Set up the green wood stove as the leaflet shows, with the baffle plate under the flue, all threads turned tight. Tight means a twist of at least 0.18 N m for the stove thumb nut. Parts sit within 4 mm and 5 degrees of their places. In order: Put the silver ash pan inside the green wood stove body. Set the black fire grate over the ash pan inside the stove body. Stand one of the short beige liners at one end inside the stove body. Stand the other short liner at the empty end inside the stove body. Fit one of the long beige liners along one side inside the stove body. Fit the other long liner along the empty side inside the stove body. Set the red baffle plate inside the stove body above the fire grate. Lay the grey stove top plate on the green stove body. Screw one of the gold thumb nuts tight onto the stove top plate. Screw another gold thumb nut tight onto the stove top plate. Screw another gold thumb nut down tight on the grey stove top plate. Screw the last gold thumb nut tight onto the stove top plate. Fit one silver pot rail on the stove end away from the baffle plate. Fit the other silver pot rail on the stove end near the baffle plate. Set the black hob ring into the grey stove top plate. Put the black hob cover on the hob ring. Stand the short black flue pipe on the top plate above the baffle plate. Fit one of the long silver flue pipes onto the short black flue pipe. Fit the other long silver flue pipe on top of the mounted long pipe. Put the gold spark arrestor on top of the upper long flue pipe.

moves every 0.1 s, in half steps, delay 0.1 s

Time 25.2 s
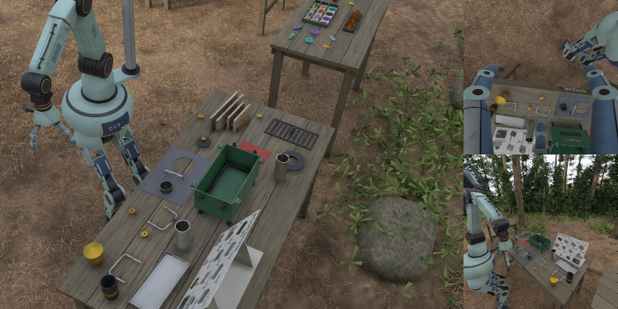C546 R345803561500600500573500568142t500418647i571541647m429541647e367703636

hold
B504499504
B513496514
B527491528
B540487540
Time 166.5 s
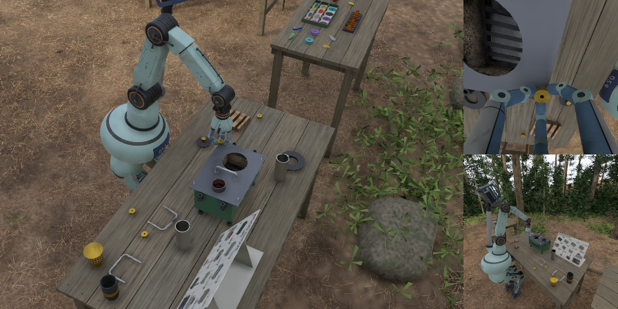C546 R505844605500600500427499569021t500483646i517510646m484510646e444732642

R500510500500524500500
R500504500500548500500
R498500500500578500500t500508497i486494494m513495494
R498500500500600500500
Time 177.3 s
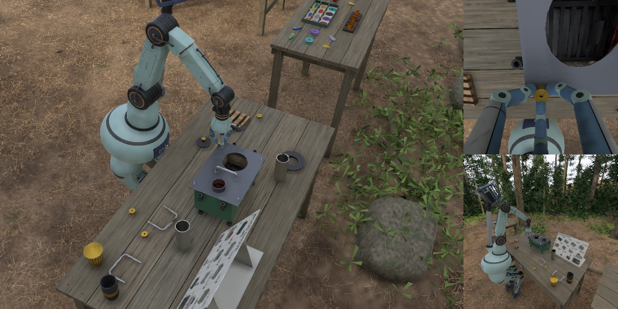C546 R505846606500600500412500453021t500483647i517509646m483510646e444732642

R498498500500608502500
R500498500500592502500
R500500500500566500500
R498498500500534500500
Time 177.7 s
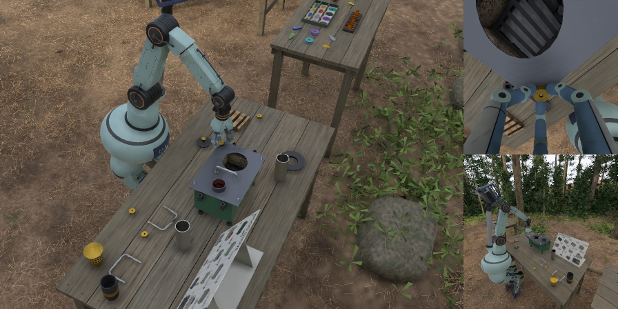C546 R505846605500600500403500523021t500483647i516510646m483509646e444732641

R500498502i488492494m510491494
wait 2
Rt500509496i491494496m508493496
Rt500503499i497498499m503498499
Rt500499500i501501500m499500500
Rt500497500i503502500m497501500
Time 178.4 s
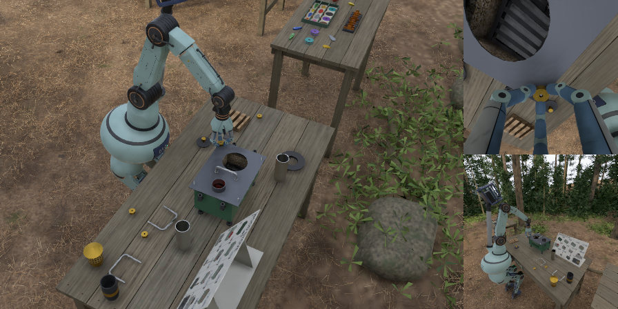C546 R505846605500600500405500533023t500482647i517510647m483510647e444732642

Rt500495500i504502500m495502500
Rt500492499i506504500m494504500
Rt500494499i503502500m497502500
Rt500497499
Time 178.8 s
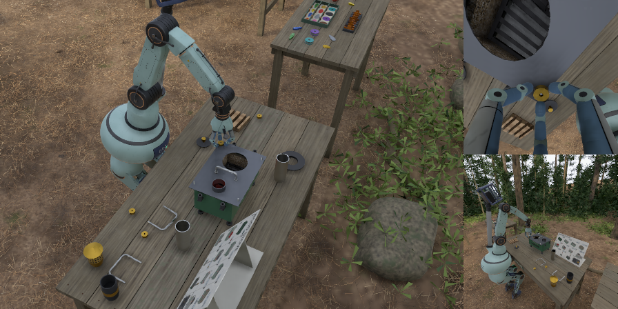C546 R505846606500600500405500532036t500474647i523513647m477513647e444732642

R500500498500496500500
R500500500500476500500t500501500m501500500
R500500500500452500500
R500500500500422500500
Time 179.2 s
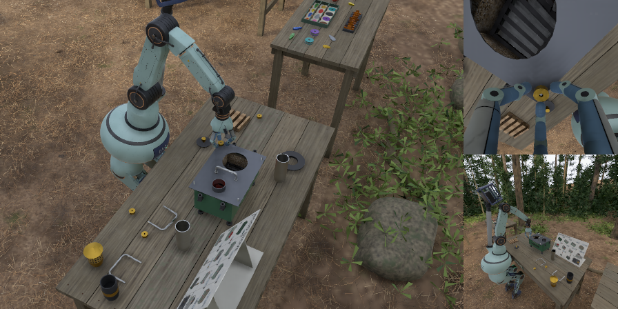C546 R505846605500600500402500520036t500474647i523513647m478513647e444732642

R500500500500402500500
R498500502500390500500
R498500502500388500500
R500500500500386498500
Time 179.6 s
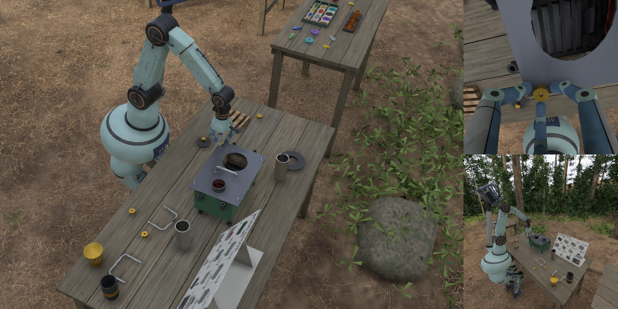C546 R505846606500600500414499450035t500475647i523513647m478513647e444732642

R500500500500388498500
R500500500500388500500
R500500500500388500500
R500500500500386500500
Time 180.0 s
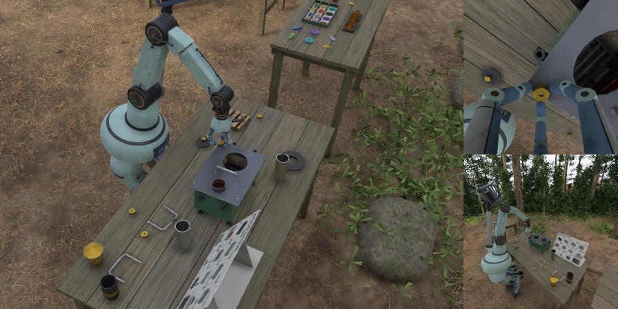C546 R505846606500600500480500402035t500475647i523513647m478513647e444732642

R498500500500388500500
R498500500500388500500
R500500498500388500500
R500500498500386500500
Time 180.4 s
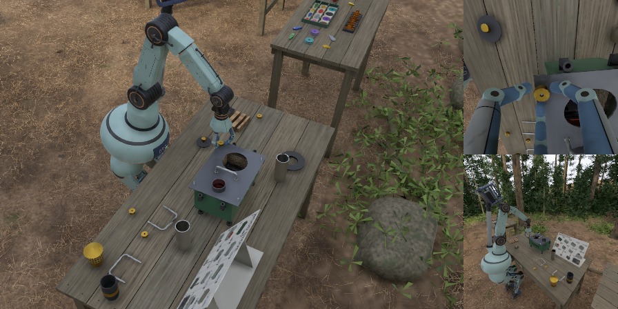C546 R504846606501600500559500419035t500475647i523513647m478513647e444732642

R500500500500386500500
R500500500500388500500
R500500500500388500500
R500500500500388500500
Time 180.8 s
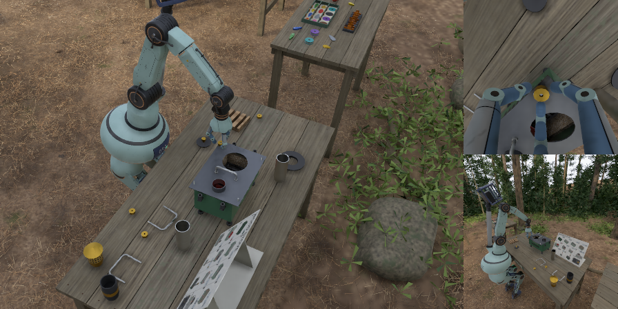C546 R504846605500600500600500490035t500475647i523513647m478513647e444732642

R500500500500386500500
R500500498500390500500
R500500498500386500500
R502500500500388500500
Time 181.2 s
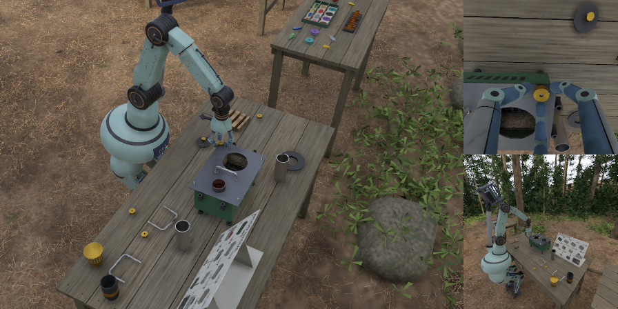C546 R504846605500600501574499568035t500475647i523513647m478513647e444732642

R502500500500386500500
R500500500500388500500
R500500500500390500500
R500500500500388500500
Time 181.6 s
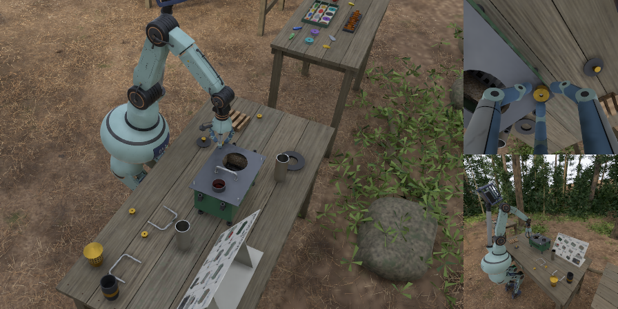C546 R505846605500600501498499600035t500475647i523513647m478513647e444732641

R500500500500392500500
R500500500500410500500
R500500502500436500500
R500500500500466500500
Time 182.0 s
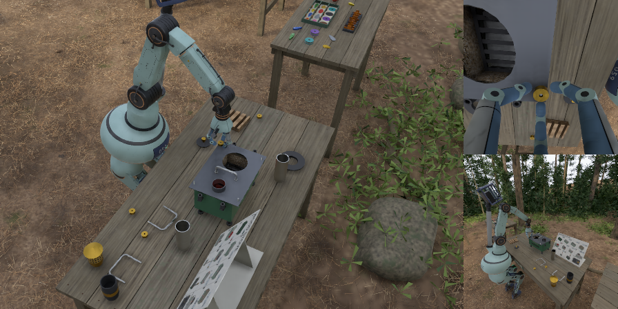C546 R505846605499600500433499574035t500475647i523513647m478513647e444732641

R500500500500488498500
hold
hold
Rt500505500i495497500m505497500
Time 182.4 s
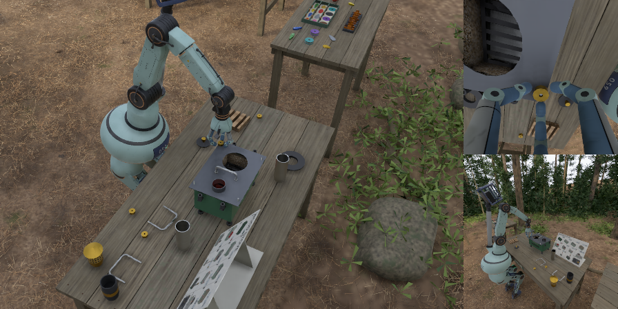C546 R505846605500600500426500567035t500475647i523513647m478513647e444732642

hold
Rt500505500i495497500
Rt500505500i495497500m505497500
Rt500505500i495497500m501500500
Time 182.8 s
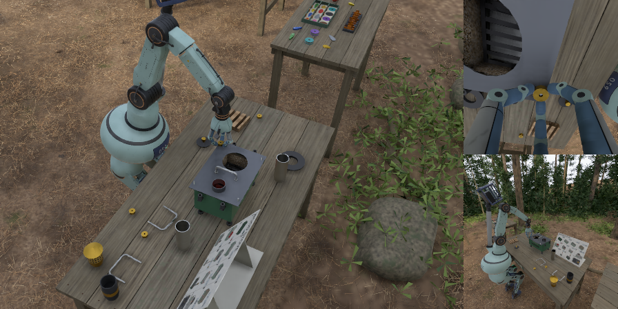C546 R505846605500600500426500567025t500480647i518510647m482510647e444732642

Rt500502499i497498498m503498498
R500502500t500505497i492496495m508495495
Rt500506496i490494494m511494494
Ri491495496m510495496
Rm509495496
R500500500500504500500
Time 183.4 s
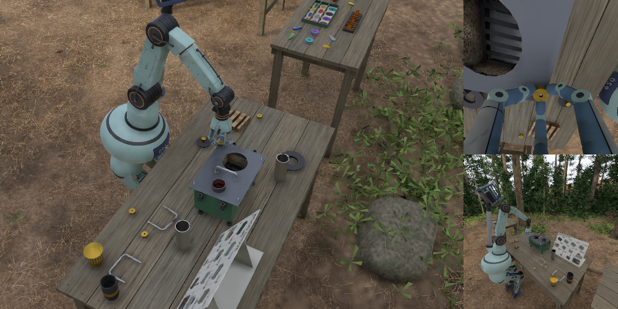C546 R505846605500600500426500567023t500481646i517510646m483510646e444732641

R500500500500524500500
R500498500500548502500
R500498500500578502500
R500500498500600500500
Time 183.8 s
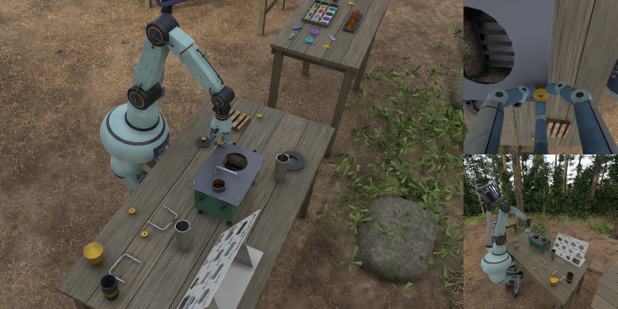C546 R505846605499600500446499584022t500481646i517509647m484510646e444732641

R498500498500608500500i490496495m508494496
R498498500500612500500t500507497i488495494m509493495
R498498500500614500500t500508497i487495494m511492495
R498498500500614500500i487495494m511491494
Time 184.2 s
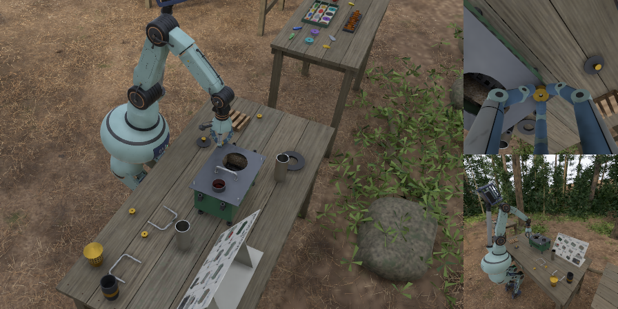C546 R505846605500600501523499597022t500481646i517509646m484510646e444732641

R500498500500616500500
R500500500500616502500
R500498500500612500500
R498498500500612500500
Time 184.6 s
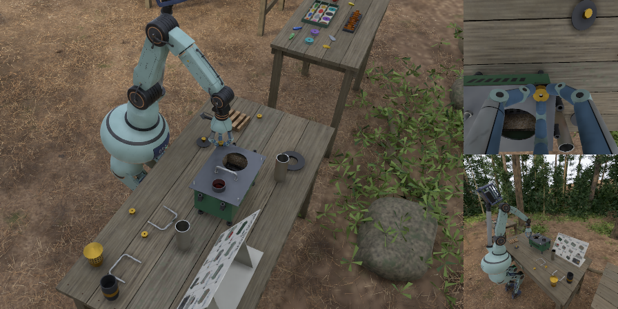C546 R504846605500600501588500547022t500482646i517509646m484510646e444732641

R498498500500614500500
R500498500500612500500
R500498500500612500500
R500498500500614500500
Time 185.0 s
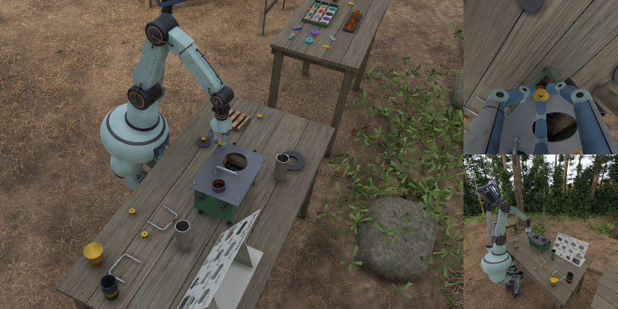C546 R504846606500600500594500465022t500482646i517509646m484510646e444732642

R500498500500612500500
R500498500500612500500
R500498500500614500500
R500498500500614500500
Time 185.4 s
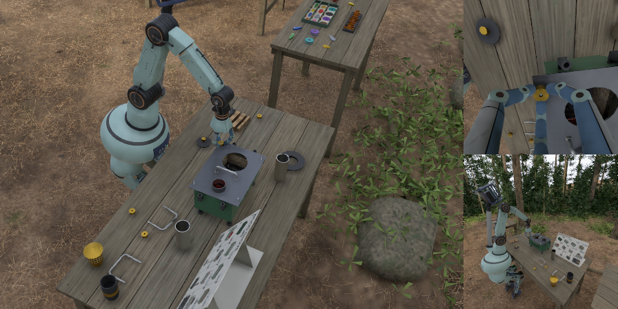C546 R505846606500600500537500407022t500482646i517509646m484510646e444732642

R500498500500614500500
R500498500500614500500
R500498500500612500500
R500498500500614500500i486495494m511491494
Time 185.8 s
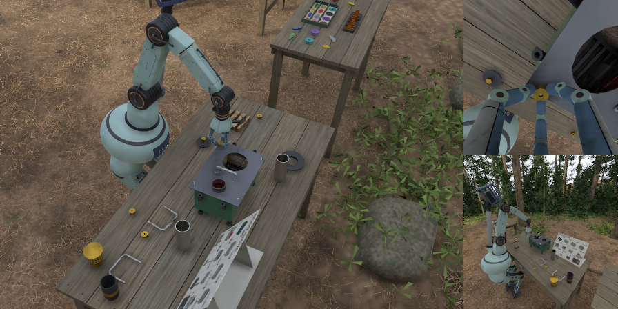C546 R505846606500600500455500411022t500482646i517509646m484510646e444732642

R500498500500614500500
R500498500500612500500
R500498500500610500500
R500498500500608500500
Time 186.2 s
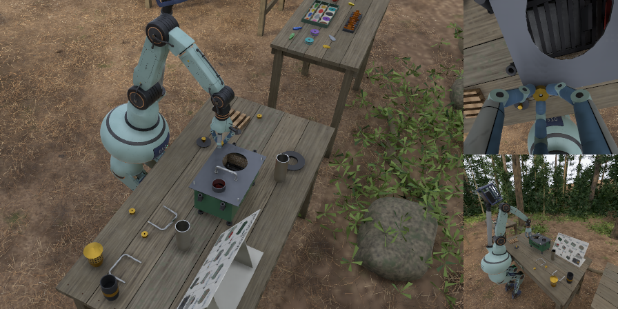C546 R505846605500600500403500474022t500482646i516509646m483510646e444732642

R500498500500590500500
R500498500500566500500
R500498500500534502500
hold
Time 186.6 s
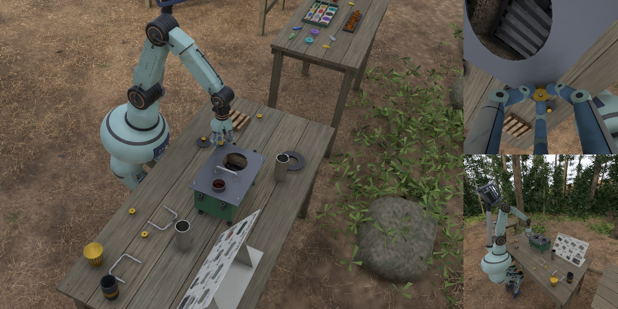C546 R505846605500600500406500534022t500481646i516509646m483509646e444732641

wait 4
R500496500
hold
hold
Rt500506497i490496495m509493495
Rt500502499i497499499m503498499
Rt500499500i501501500m499501500
Rt500497500i503502500m497502500
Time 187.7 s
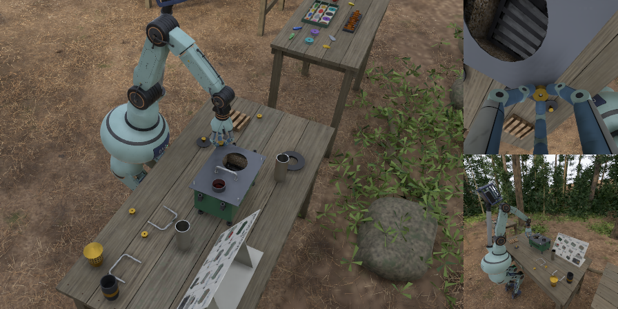C546 R505846605499600500406499534023t500481646i517510647m483510647e444732641

Rt500495500i504502500m496502500
Rt500495500i505503500m496502500
Ri504502500
Ri502501500
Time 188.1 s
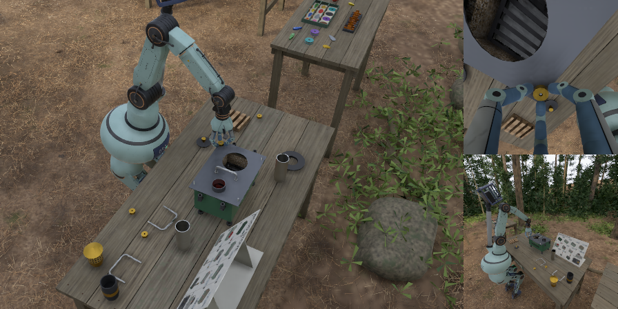C546 R505845605499600500406499534031t500476646i520512647m479512647e444732642

R500500500500496500500
R500500500500478500500
R500500500500452498500
R500500502500422498500
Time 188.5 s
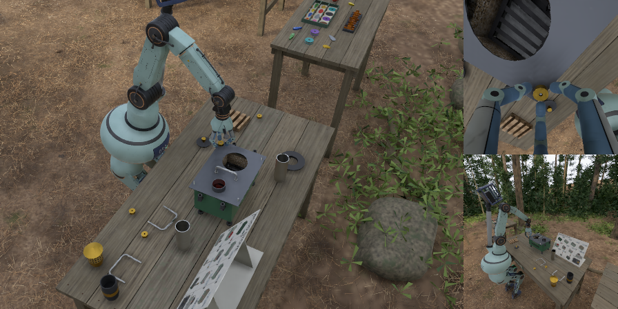C546 R505845605499600500404499527035t500475646i522513647m478513647e444732642

R500500502500400500500
R500500500500390500500
R500500500500388500500
R500500500500388500500
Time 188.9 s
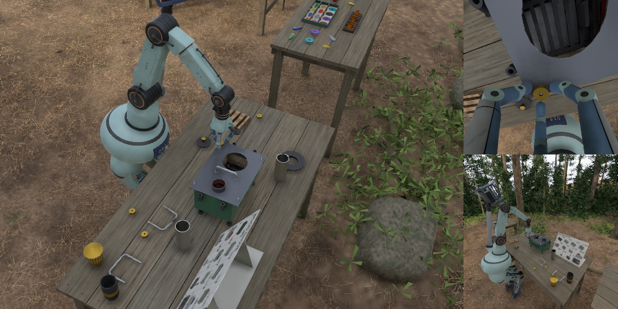C546 R505845606500600500408500460035t500475646i522513647m478513647e444732642

R500500500500388500500
R498500500500386498500
R498500500500388498500
R498500500500388500500
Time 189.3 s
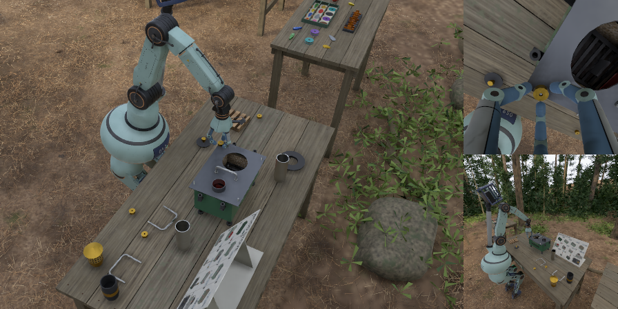C546 R505845606500600500470500405035t500475646i522513647m478513647e444732642

R500500500500388500500
R500500500500388500500
R500500500500388500500
R500500500500386500500
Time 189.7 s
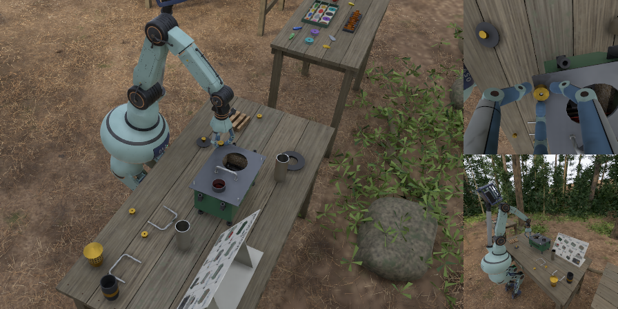C546 R504845606501600500551500414035t500475646i522513647m478513647e443732642

R500500500500386500500
R500500498500386500500
R500500498500388500500
R500500500500386500500
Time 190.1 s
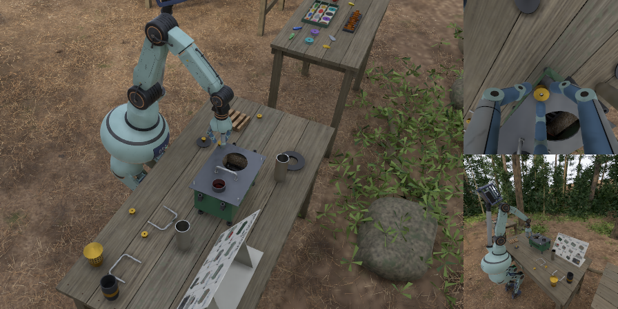C546 R504845605500600500598500481035t500475646i522513647m478513647e444732642

R500500500500390500500
R500500500500412500500
R500500500500434500500
R500500500500464500500
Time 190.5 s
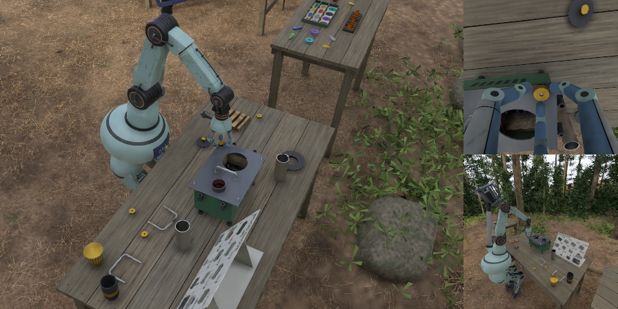C546 R504845605500600501583500555035t500475646i522513647m478513647e444732642

hold
hold
hold
hold
R500502500
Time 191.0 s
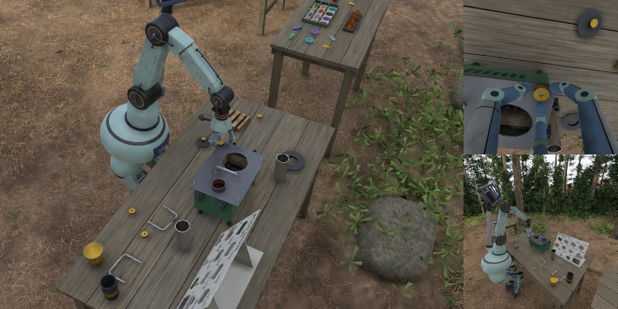C546 R504845605500600501574499568035t500475646i522513647m478513647e444732642

hold
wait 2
R500502500t500504501i495497500m505497500
R500504500
Rt500505500m505497500
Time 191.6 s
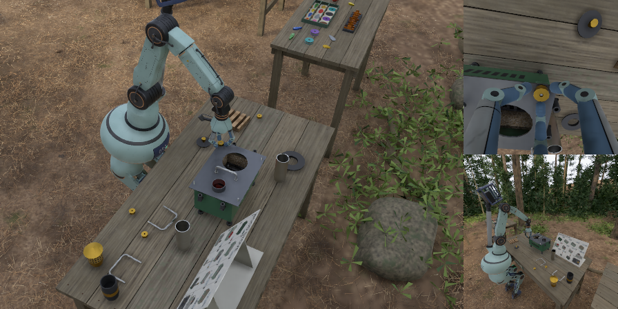C546 R504846605500600501574500568034t500475647i522513647m478512647e444732641

R500502500500504500500t500506500i495497500m505497500
R500500500500524500500t500506499i499499499m501499499
R500500500500548500500t500506499i499500499
R500500500500576500500t500503498i494497497m506496497
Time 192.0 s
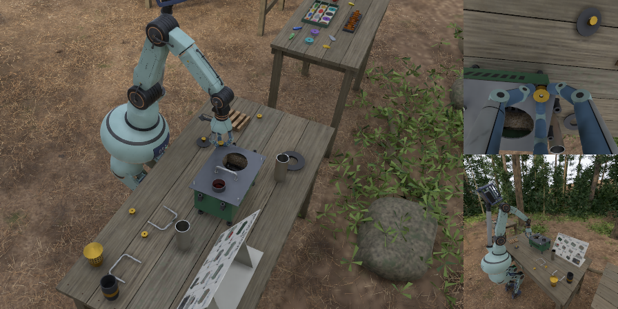C546 R504846605500600501581500558024t500482647i518510647m482511647e444732641

R500500502500600500500t500508496i487494494m513492494
R502498502500612500500t500512494i481490491m518489491
R500498502500614500500t500513494i481491491m518490491
R500498502500612500500
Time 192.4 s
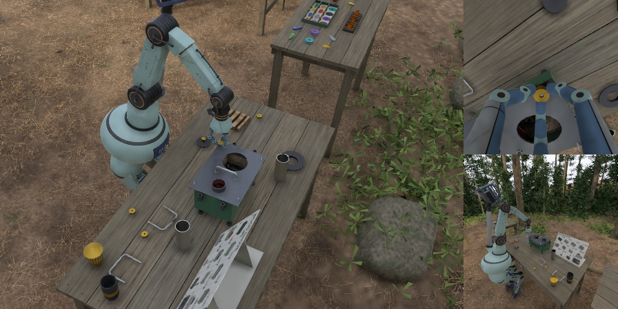C546 R504846605500600501600500498021t500483646i517509646m484509646e444732642

R500498502500612500500
R502498500500614500500
R502498500500612500500
R500498500500614500500
